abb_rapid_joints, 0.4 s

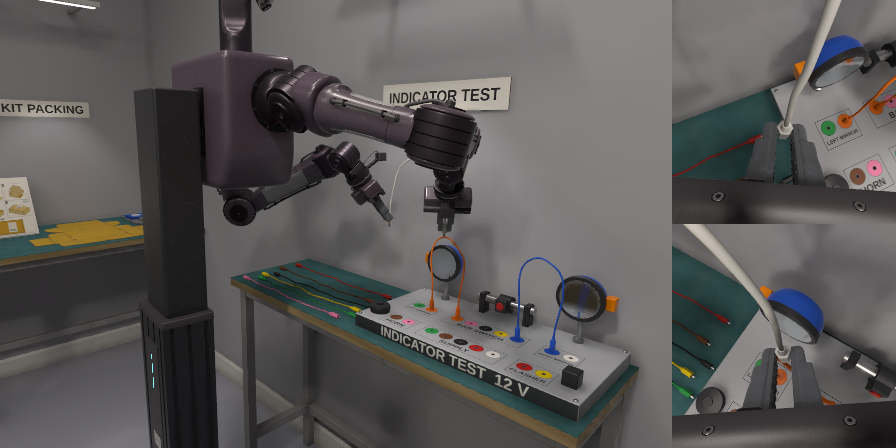R joints 36 76 -44 116 -51 -8 77, 507 -239 1068, 47 40 -79, 66 -75 0, 12. L joints 17 5 -39 113 -44 -86 63, 475 -59 1068, 57 -23 -79, -38 -93 0, 12. Torso joints 864. Base. Camera -439 -990 1316, 60 77 -21, 79 -62 1
T_ROB_R: MoveAbsJ [35.9,75.5,-43.7,116.5,-50.7,-7.6,77.1], vmax, fine, tool0;
T_ROB_R: g_MoveTo 11.6;
T_ROB_L: MoveAbsJ [16.9,5.1,-38.6,113.2,-43.6,-85.8,63.5], vmax, fine, tool0;
T_ROB_L: g_MoveTo 11.6;
Set_torso [863.6];
Set_base [0.0,0.0,0.0];

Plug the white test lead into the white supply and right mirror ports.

T_ROB_R: MoveAbsJ [35.9,75.4,-43.7,116.5,-50.8,-7.8,77.2], vmax, fine, tool0;
T_ROB_R: g_MoveTo 0.0;
T_ROB_L: MoveAbsJ [16.8,5.1,-38.5,113.3,-43.7,-85.8,63.4], vmax, fine, tool0;
T_ROB_L: g_MoveTo 0.0;
Set_base [-4.4,-102.9,-3.2];
